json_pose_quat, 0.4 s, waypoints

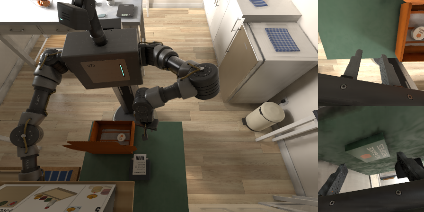R 712 -209 47, 10 71 -69, -99 15 0, 98. L 415 184 222, 0 0 -100, -36 -93 0, 35. Base. Camera 674 215 994, -45 5 -89, 11 99 0
{"right": {"position": [0.712, -0.209, 0.047], "rotation": [0.296, -0.601, 0.697, 0.257], "gripper": 0.098}, "left": {"position": [0.415, 0.184, 0.222], "rotation": [0.002, -0.983, 0.185, 0.000], "gripper": 0.035}, "base": [0.000, 0.000, 0.000]}

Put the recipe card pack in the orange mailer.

{"right": {"position": [0.714, -0.178, 0.019], "rotation": [0.296, -0.601, 0.696, 0.258], "gripper": 0.089}}
